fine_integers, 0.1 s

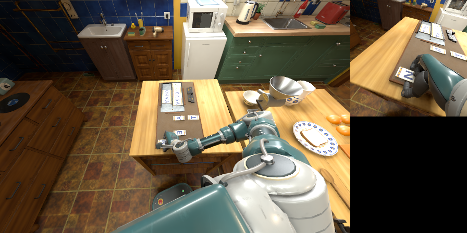R 389 -65 9, 17 42 -89, 93 -36 1, 27, tips 16 18 106, 16 76 108, 6 44 74, -10 40 66, -21 39 60. Base. Head -22 56. Camera 118 -31 683, 52 -21 -83, -38 -93 0
38914,-6464,947,-23333,-15955,-5638,2684,1587,1774,10626,1615,7554,10780,639,4361,7402,-978,3980,6592,-2110,3890,5983,0,0,0,-3854,9728

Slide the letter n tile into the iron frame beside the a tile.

38886,-6444,580,-23339,-15938,-5606,2677,1594,1777,10622,1594,7571,10797,641,4366,7341,-984,3999,6575,-2085,3882,5985,2,11,-3,-3850,9726
